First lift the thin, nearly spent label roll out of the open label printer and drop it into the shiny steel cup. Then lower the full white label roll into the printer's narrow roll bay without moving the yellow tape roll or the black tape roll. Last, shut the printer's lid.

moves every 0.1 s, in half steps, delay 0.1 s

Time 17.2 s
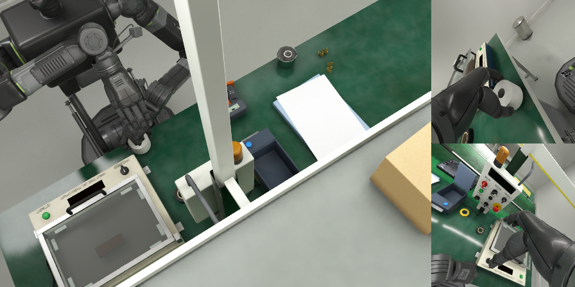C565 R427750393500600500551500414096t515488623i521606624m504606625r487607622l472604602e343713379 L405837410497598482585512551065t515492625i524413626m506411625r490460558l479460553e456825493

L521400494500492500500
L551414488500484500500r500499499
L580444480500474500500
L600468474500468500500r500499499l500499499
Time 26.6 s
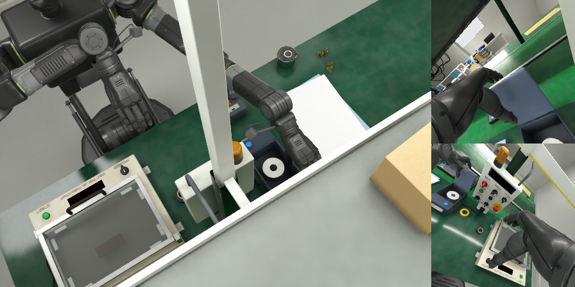C565 R427750393500600500551500414096t515488623i521606624m504606625r487607622l472604602e343713379 L539800359518594471452534581096t515512623i521395625m504393626r488393622l472395602e473780452

L473496539500500500500
L462484561501500502500
L454482573503500503500i501501500
L450490579509500505500
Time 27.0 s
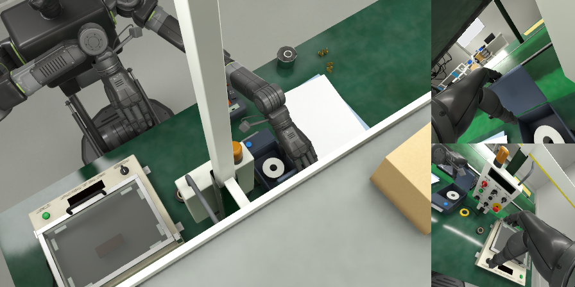C565 R427750393500600500551500414096t515488623i521606624m504606625r487607622l472604602e343713379 L534799367518594470452535580096t515512623i521392623m504393626r488393622l472395602e474789459

L452502578512500508500
L453514575512500508500i500502501
L454526573512500508500
L456534568512500508500
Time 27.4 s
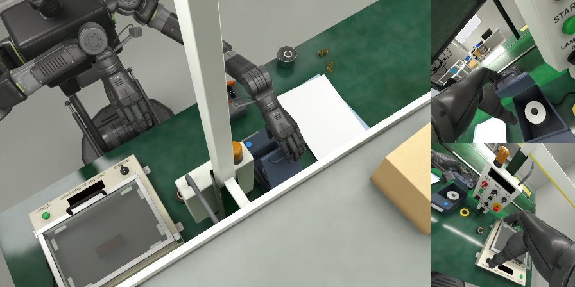C565 R427750393500600500551500414096t515488623i521606624m504606625r487607622l472604602e343713379 L525800382515596476451529582096t515512623i521397625m504393626r488393622l472395602e476798472

L458542567512500508500
L460550562512500508500i500499500
L466554553512500508500
L474554541509502507500
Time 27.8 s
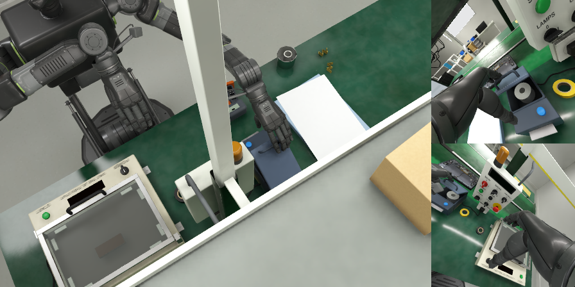C565 R427750393500600500551500414096t515488623i521606624m504606625r487607622l472604602e343713379 L517809395511598483449520584096t515512623i521395625m504393626r488393622l472395602e475805485

L480548530509502505500
L487540521509500505500
L490532513
L492526507505500502500
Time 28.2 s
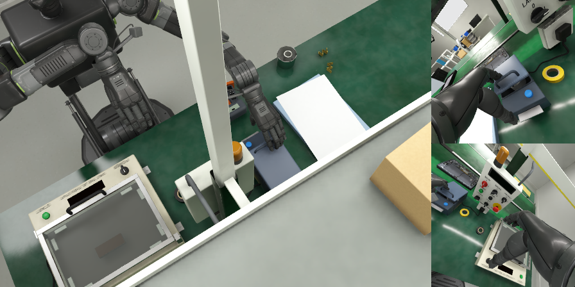C565 R427750393500600500551500414096t515488623i521606624m504606625r487607622l472604602e343713379 L514818401507599488449513585096t515512623i521396625m504393626r488393622l472395602e473809491

L493518505
L495516504503500501500
L497512503
L496506502501500502500
